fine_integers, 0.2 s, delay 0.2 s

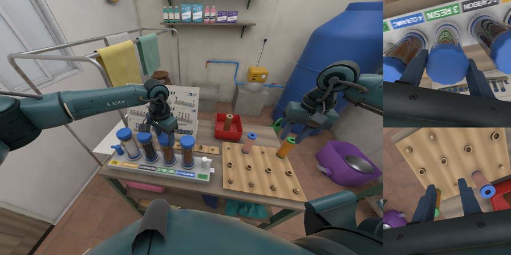R 330 -418 244, 0 1 -100, 57 82 0, 34. L 477 6 182, 0 0 -100, 74 67 0, 57. Base. Head -13 42. Camera 111 -19 565, 72 -16 -67, -22 -98 0
33041,-41830,24444,-9290,-29952,-105,3424,47710,606,18221,12770,28700,0,5727,0,0,0,-2238,7328

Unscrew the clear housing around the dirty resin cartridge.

33062,-41808,24449,-9289,-29953,-105,3424,47710,606,18221,8519,30236,1,4707,1,2,0,-2240,7328
